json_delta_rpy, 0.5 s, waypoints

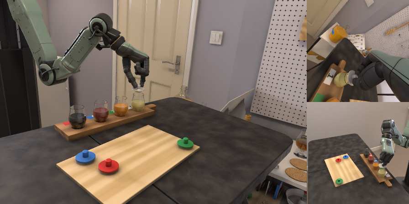R 619 187 1066, 35 -8 -94, 36 93 5, 3, tips 20 40 148, 21 70 150, 8 54 78, -13 51 69. Camera 1181 -499 1293, -54 77 -32, 80 59 7

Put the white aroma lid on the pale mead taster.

{"arm": {"position": {"x": 1.6, "y": 2.4, "z": -15.3}, "grip": 0.00, "thumb": {"thumb_x": 0.7, "thumb_y": 6.6, "thumb_z": -2.1}, "index": {"index_x": 0.8, "index_y": -6.3, "index_z": -2.3}, "middle": {"middle_x": 0.0, "middle_y": 0.0, "middle_z": -0.1}, "ring": {"ring_x": 0.0, "ring_y": 0.1, "ring_z": 0.0}}}
